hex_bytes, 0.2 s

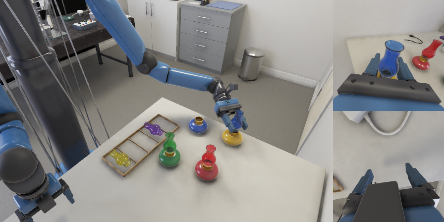R -324 601 274, 0 100 0, -65 0 -76, 94. L 278 566 582, 28 26 -93, -96 0 -29, 47. Base. Camera 654, 0 64 77, 100 0 0

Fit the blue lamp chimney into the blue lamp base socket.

8008008008008008000008C27FA7C18008008009AA800800800
